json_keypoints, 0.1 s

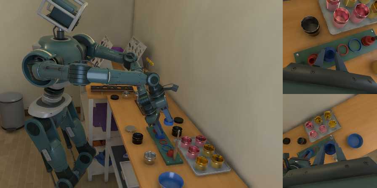R 667 -174 250, 49 12 -87, 26 -97 1, 32. L 620 8 48, 51 1 -86, 0 -100 -2, 31. Base. Camera 743 -1223 830, -18 89 -41, 97 24 9
{"right": {"points": [609.0, -188.1, 354.4, 660.5, -148.9, 250.1, 674.0, -198.6, 250.8]}, "left": {"points": [558.0, 6.3, 151.0, 619.5, -18.1, 47.7, 619.7, 33.4, 48.4]}, "base": [0.0, 0.0, 0.000]}

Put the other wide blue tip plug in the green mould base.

{"right": {"points": [611.5, -188.5, 352.7, 666.8, -164.5, 248.4, 672.1, -183.8, 248.7]}, "left": {"points": [558.8, 6.5, 139.2, 618.6, -2.3, 35.1, 618.7, 17.7, 35.4]}, "base": [0.1, -0.1, 0.000]}
